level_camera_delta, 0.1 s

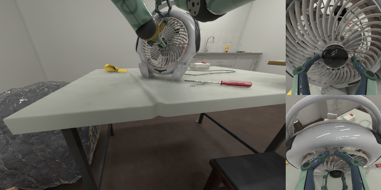R 98 -161 530, 37 58 72, 89 -2 -45, 8, tips 0 -12 96, 0 6 95. L 84 -50 501, 44 15 89, 65 63 -43, 57, tips 0 38 97, 0 -30 97. Head -10 23. Camera 878, 0 39 92, 100 0 0

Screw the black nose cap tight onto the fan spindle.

R500502501499500500503t500500500i500504501 L500501501499500499512t500499499i500486499
